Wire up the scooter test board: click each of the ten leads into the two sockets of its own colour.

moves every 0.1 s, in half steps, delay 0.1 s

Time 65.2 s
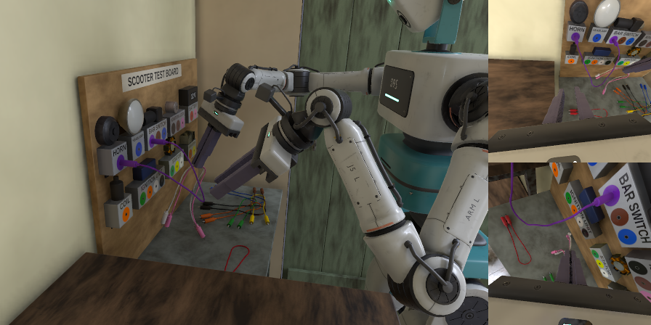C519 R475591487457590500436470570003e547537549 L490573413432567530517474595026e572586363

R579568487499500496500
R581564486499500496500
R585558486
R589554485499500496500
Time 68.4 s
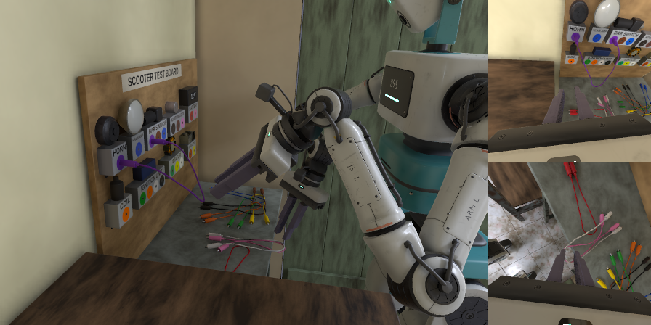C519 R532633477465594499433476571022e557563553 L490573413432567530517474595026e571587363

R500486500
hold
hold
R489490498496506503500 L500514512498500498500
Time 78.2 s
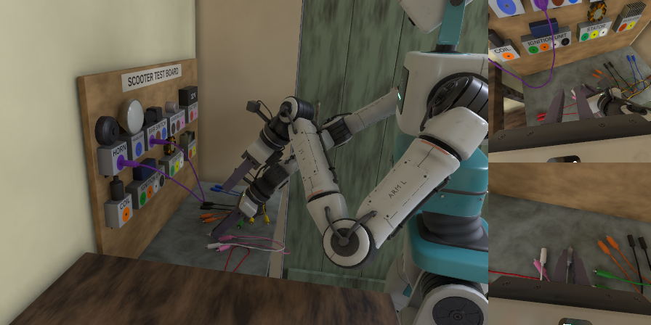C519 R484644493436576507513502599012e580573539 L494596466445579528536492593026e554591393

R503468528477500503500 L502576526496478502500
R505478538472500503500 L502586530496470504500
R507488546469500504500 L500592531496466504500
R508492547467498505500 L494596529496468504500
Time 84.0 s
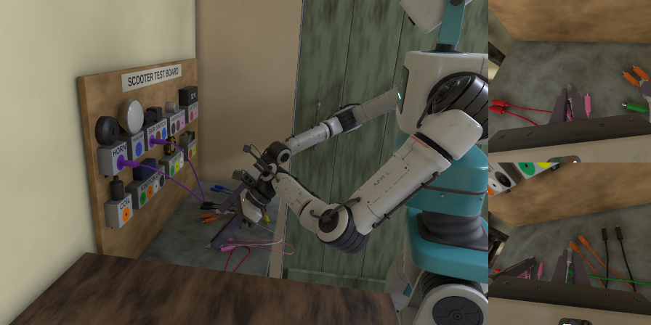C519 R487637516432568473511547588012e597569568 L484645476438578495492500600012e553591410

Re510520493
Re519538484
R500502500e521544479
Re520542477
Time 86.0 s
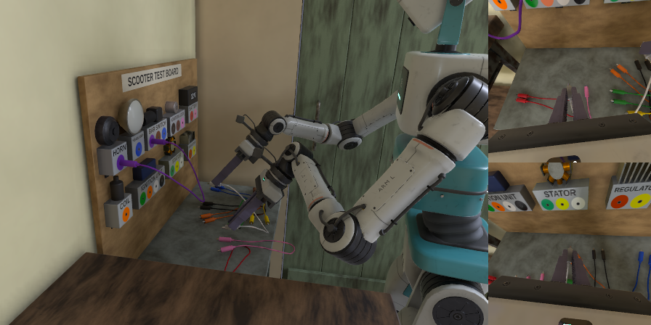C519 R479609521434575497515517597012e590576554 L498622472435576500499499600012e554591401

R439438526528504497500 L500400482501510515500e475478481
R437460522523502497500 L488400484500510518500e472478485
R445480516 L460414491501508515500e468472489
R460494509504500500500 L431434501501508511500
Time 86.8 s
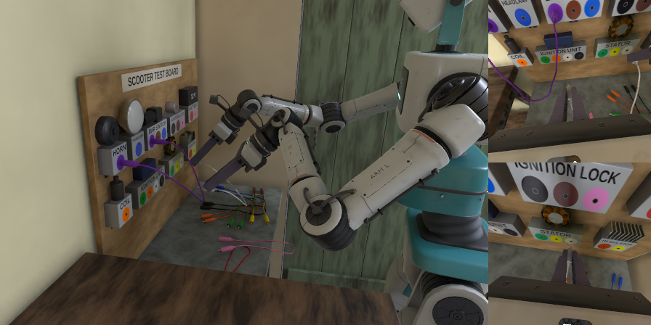C519 R464599526436576511517500599012e576563545 L474597472428569509513500599012e541580399

L410510517500508496500e473470518
L420510515e478472518
L438510510500502500500
L457506508
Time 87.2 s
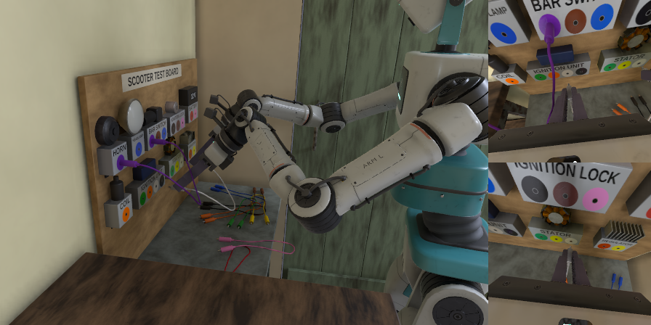C519 R464599526436576511517500599012e576563545 L457599474430571512517500599012e536574403

L479504506
hold
hold
hold
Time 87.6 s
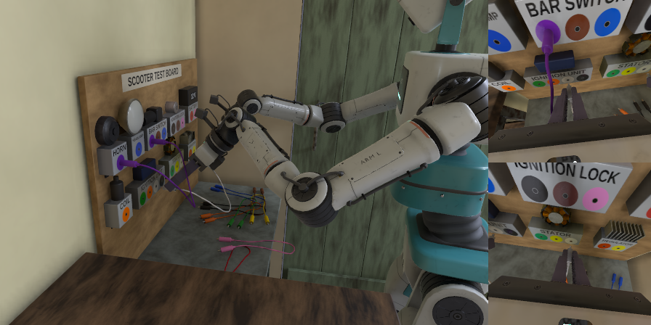C519 R464599526436576511517500599012e576563545 L454599475430571512517500599012e536573404

hold
hold
hold
R492500502 L491500500
R486500503 L481500503
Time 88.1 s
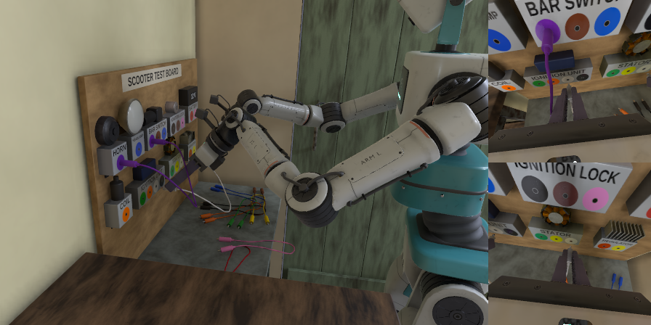C519 R463599526436576511517500599012e576562545 L453600475430571512517500599012e536573405

R483500502 L481500503
R485500501 L486500503
R486500503 L486498503
R486500503 L479498503
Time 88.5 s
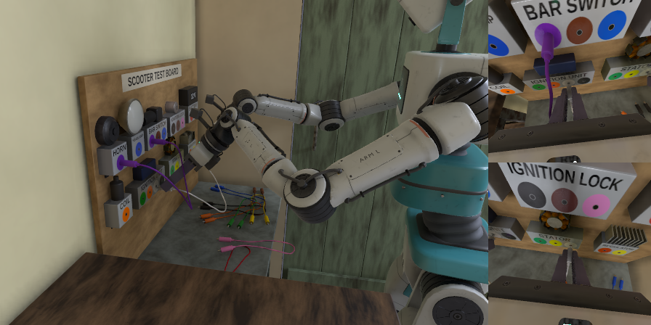C519 R460599526436576511517500599012e574560542 L451600475431572511517500599012e535572406

R482502504 L473500504
R478502504 L465500506
R469502504 L457500508
R465500506 L448500508
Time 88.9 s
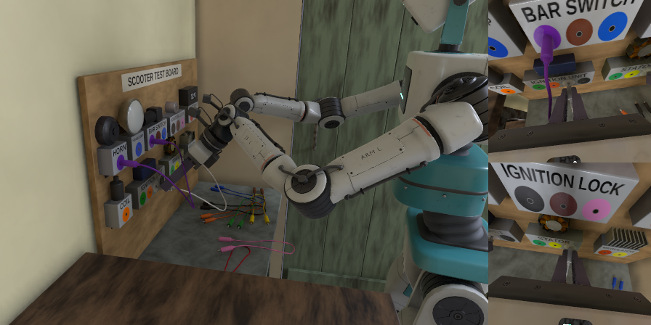C519 R458599527437577511517500598012e571557539 L451600476433574510516501599012e534570408

R469500504 L446500509
hold
hold
R487502502
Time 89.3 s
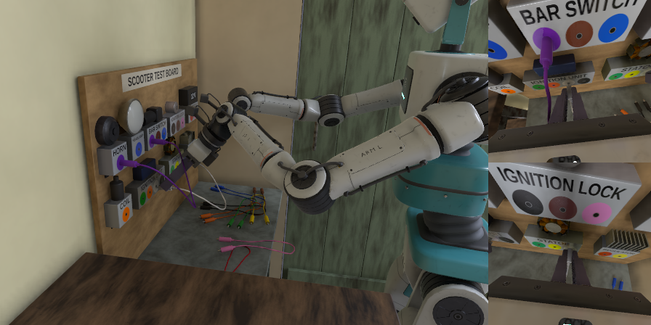C519 R458599527438578511518500598012e571556538 L451600476435575510516501599012e534570409

R498502501
R490512503499500498500 L492510502499500498500
R489510501499500494500
hold
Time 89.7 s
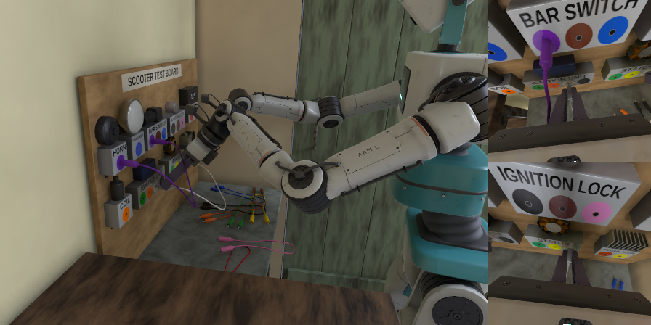C519 R458599527438578511517500598012e571557539 L451599476436576509516502599012e533569410

hold
R488512504
L491512500
R491512504 L496512500
R493512504 L500512500
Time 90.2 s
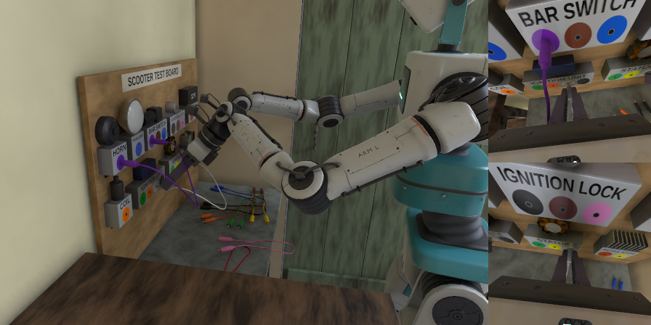C519 R458599527438578511517500598012e571557539 L451599476435575509516501599012e534570409

L501510497
R495512503500500500515 L498506496
L493500499
L492500502
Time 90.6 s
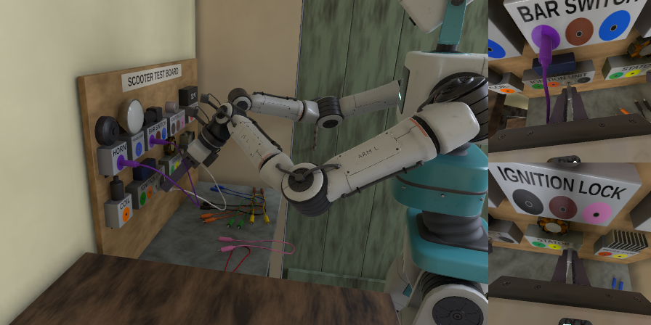C519 R458599527438577511517500598012e571558539 L451600475435576509516502599012e534570409

R493512504499500498500 L487500502
L481500503
L473500504
L465502506
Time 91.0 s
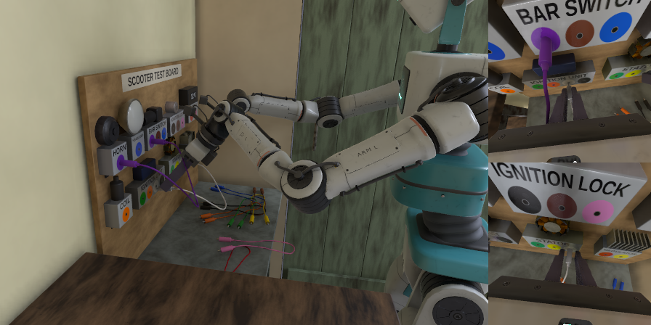C519 R458600527438578511517500598027e571557539 L451600475437578508516502599012e533569410

L456502506
L448502508
hold
R492510502
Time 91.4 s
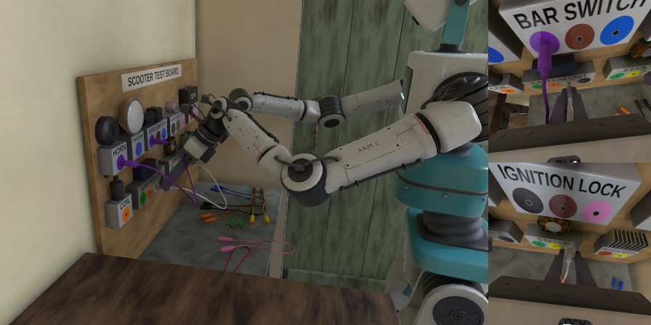C519 R458599527438577511517500598027e571557539 L451600476440580507515503599012e532567413

hold
R492510502
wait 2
R490512503
R487514502 L446504509
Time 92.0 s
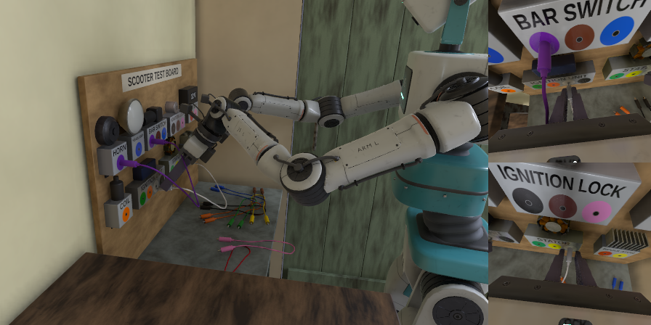C519 R458599527438577511517500598027e571557539 L451600476440580507515503599012e532567413

R486516503
R486516503
R490512503 L490510503499500498500
hold
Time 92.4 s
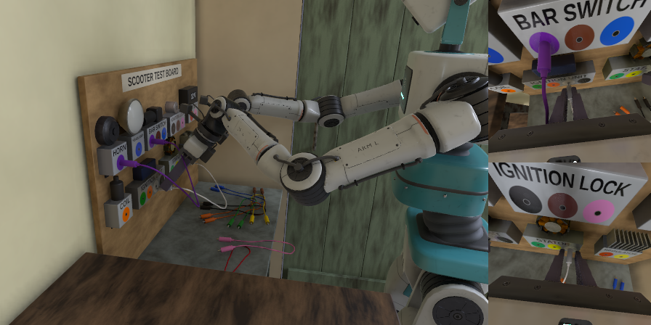C519 R457601527438578511517500598027e571557538 L451600476442581506515503599012e532567413

hold
hold
hold
hold
hold
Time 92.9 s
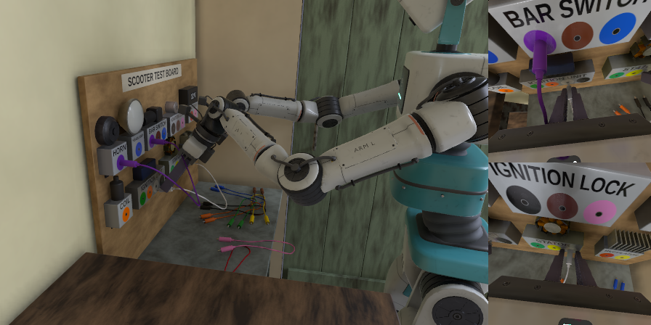C519 R456601527438578511517500598026e571557538 L451601476442581507515503599012e532567414

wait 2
L490502498
L496502497
L503502496
L504498496501500506500
L504496498504502512500
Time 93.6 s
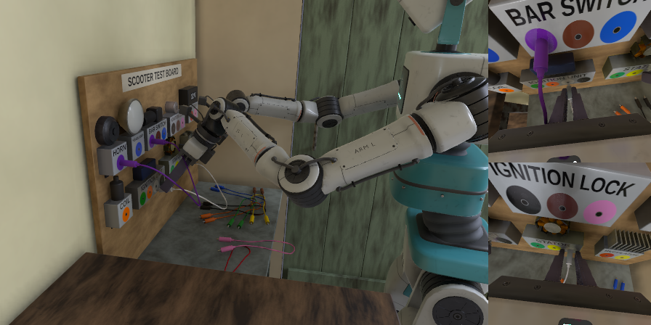C519 R456601527438578511517500598026e571557538 L451601476441580507515503599012e533568412

L501496497503502516500
L501494497503502519500
L502494499502502517500
L500496500502502513500
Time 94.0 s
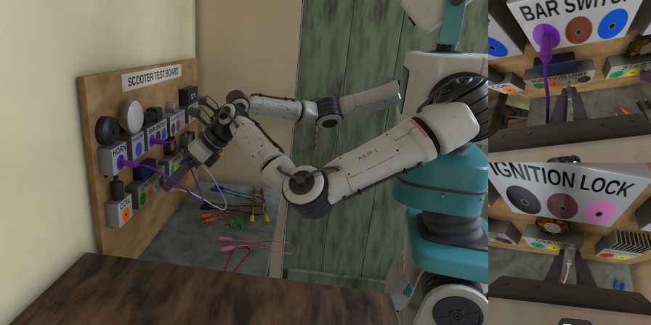C519 R456601527438578511517500598026e571557538 L452599475431572509516503599012e535573406

L499498498
L500500500
hold
hold
L499502503
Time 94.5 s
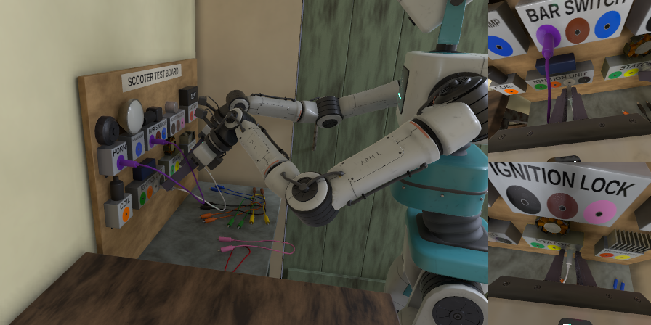C519 R456601527438578511517500598026e571557538 L452599475428569510517503599012e536573405

L498504505
L496502504
L495500503
L490500503
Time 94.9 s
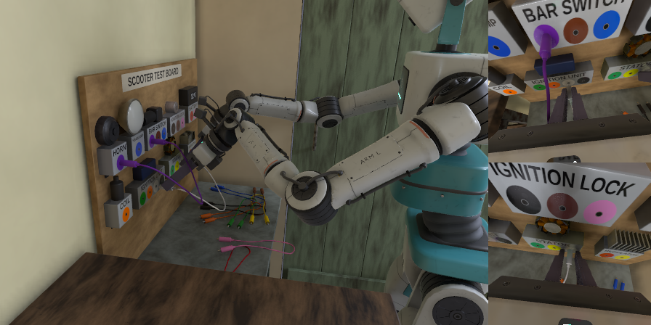C519 R456601527438578511517500598026e571557538 L451599476428569510517503599012e536573406

L487502502
L483502502
L479500502
L475500503501500502500
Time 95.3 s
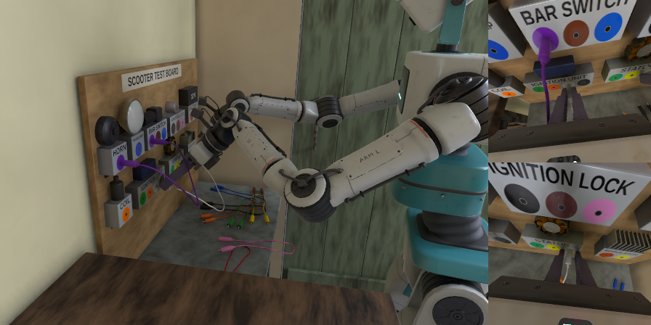C519 R457601527438578511517500598027e571557538 L450599476429570510517503599012e535572408

L470500503
L475500503
hold
hold
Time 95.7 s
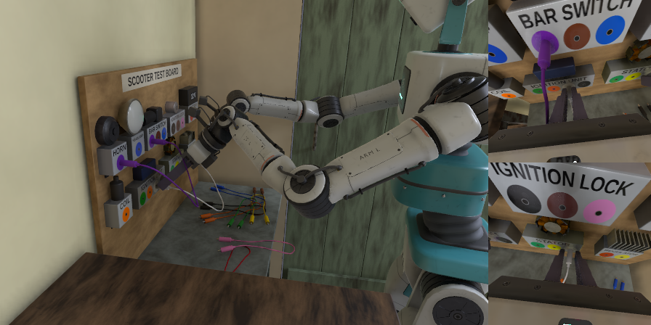C519 R457601527438578511517500598027e571557538 L449599476430571510517503599012e535571409

hold
L487500502
L497500499
R498502501 L500500500
L500500500501500502515
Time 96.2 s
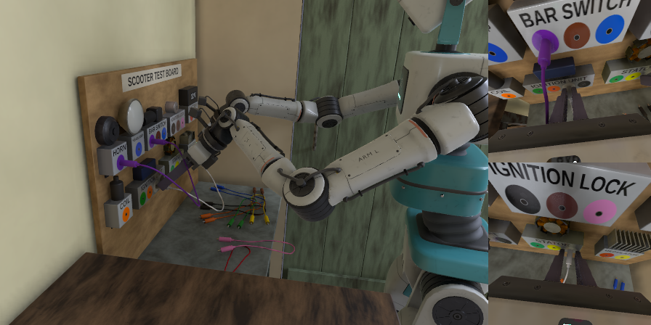C519 R456601527438578511517500598027e571557538 L449599476429569510517503598012e535572408

L498500501
hold
hold
hold
hold
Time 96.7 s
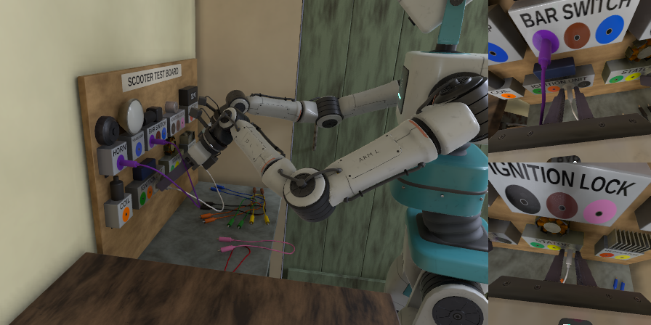C519 R456601527438578511517500598027e571557538 L449599476429569510517503598027e535572408

R502500499 L502500499
R514496497 L516494497
R533492495 L534484492e502504481
R556486490 L553472490e504506476
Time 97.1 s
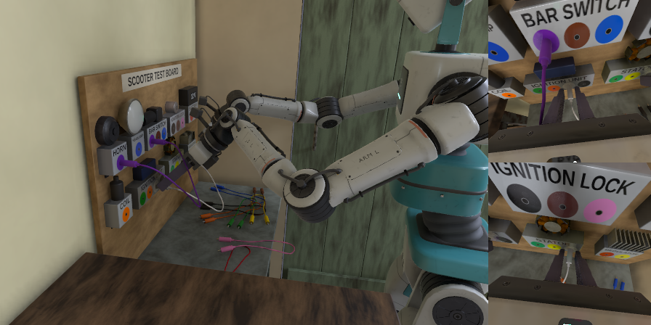C519 R459600527438578511517500598027e573560541 L451598476429569511517503599027e535573406

R574484488501500502500 L566464490501500502500e505508475
R587484486502500508500 L576456487504496503500
R592488483503500514497 L582450486508494503497
R596494482503498514500 L586452484513492503500
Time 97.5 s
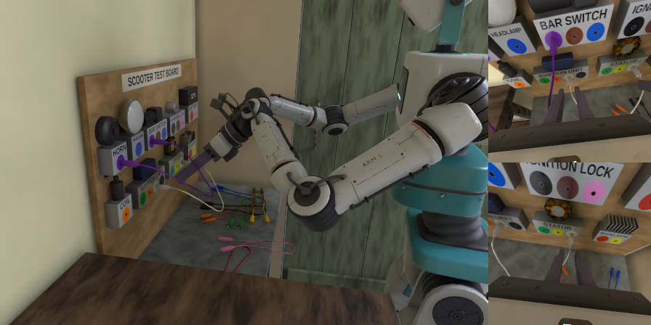C519 R475597524434574512517500598027e584571552 L466589473427567511516500599027e537575400

R596500482503496514500 L588460483515490504500
R595508480503496510500 L594474483515488504500
R591516473e552528524 L594488478516488501500e526526489
R572534456500498496500 L577510462517488498500e532530466
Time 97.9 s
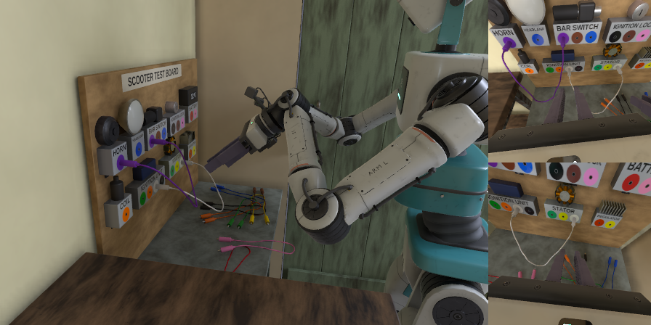C519 R496597519427568511515500599024e599579560 L486581469424564514509489599024e542581397

R547556441499496489500 L553532440517488494500
R520570432497496486500 L520552428515488486500
R501574430497496486500 L492560426513490480500
R491576431498496487500 L482558431508492480500
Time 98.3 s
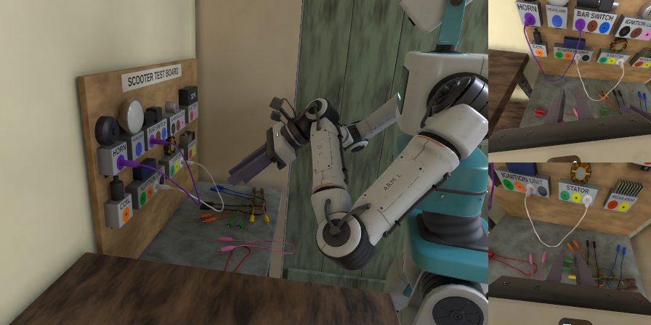C519 R505609507432573509513500599024e598585552 L495589456427567515499477597024e552586382

R489576432498496492500 L482552437505492482500
R484576436498496496500 L486540453
R479576444499496498500e489510454 L489528470500498496500
R470570457 L495514485
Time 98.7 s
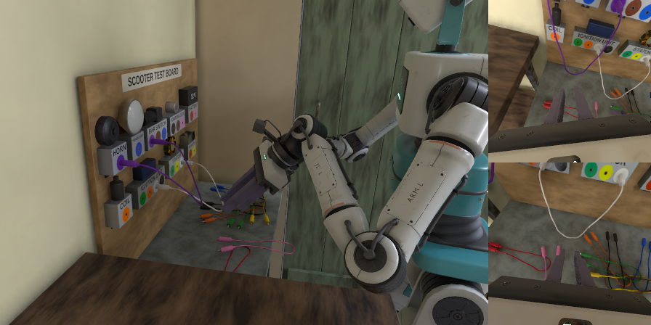C519 R502626492436577506510500599024e595588540 L492599444434574515493474596024e558586372

R464560473 L499504494500500500500
R467544487
R471528496
R482514500
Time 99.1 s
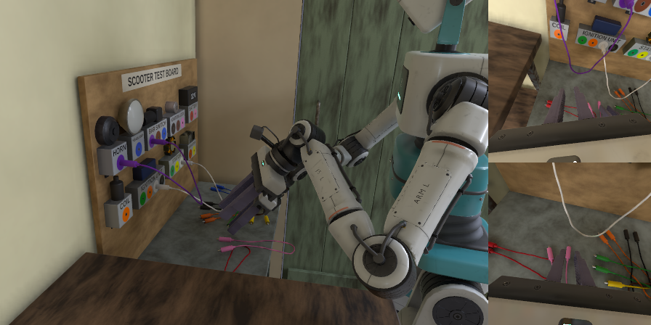C519 R495638487436577506509500600024e593588533 L491601443434574515492474596024e559586371

hold
hold
hold
hold
hold
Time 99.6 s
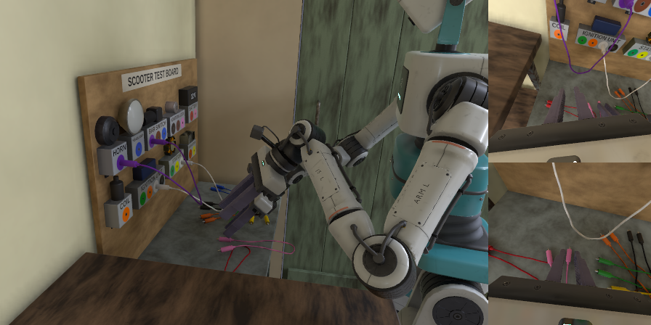C519 R493639487436577506509500600024e592588533 L491601443434574515492474596024e559586371

hold
R503496501
R504494500
R506494499
R505496497
R502498499
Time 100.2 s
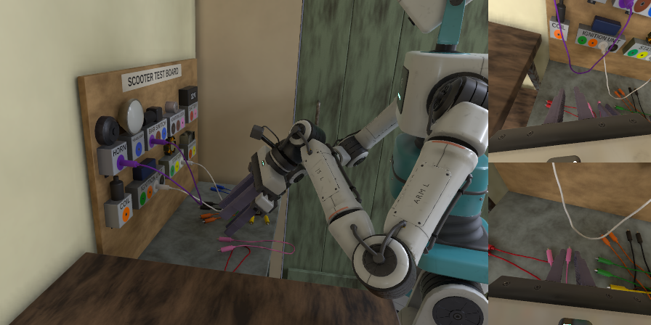C519 R494638487436577506509500600024e593588534 L491600443434574515492474596024e559586371

hold
hold
Re504506496
Re519518480
Re530528465
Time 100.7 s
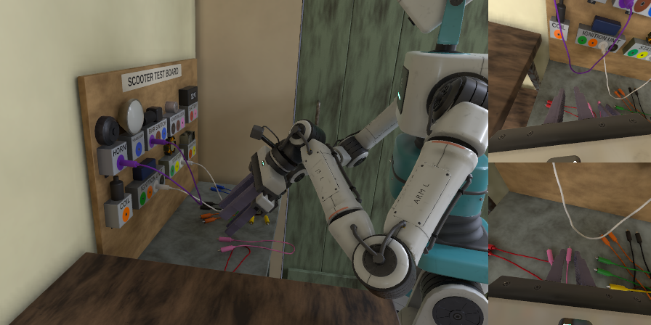C519 R494638487436577506509500600024e595590532 L491601443434574515492474596024e559586371

Re531528458
R500500500e532526455
Re529522455
R500500500e520514468
